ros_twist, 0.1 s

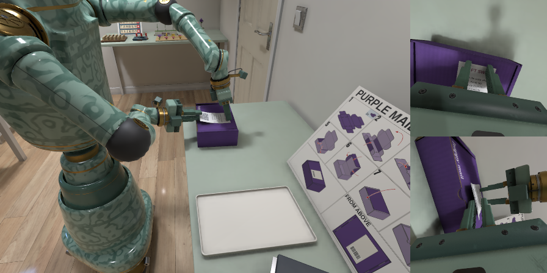R 470 -20 91, 94 29 -18, 19 1 98, 12. L 583 -17 84, 23 0 -97, -2 -100 0, 30. Base. Camera 432 -745 505, 7 81 -58, 100 -9 -1

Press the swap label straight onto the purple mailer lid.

right_twist: {linear: {x: -0.042, y: 0.009, z: 0.000}, angular: {x: 0.00, y: 0.06, z: 0.22}}
right_gripper: {position: 0.012}
left_twist: {linear: {x: 0.000, y: 0.000, z: -0.010}, angular: {x: 0.00, y: 0.00, z: 0.00}}
left_gripper: {position: 0.030}
cmd_vel: {linear: {x: 0.000, y: 0.000}, angular: {z: 0.00}}
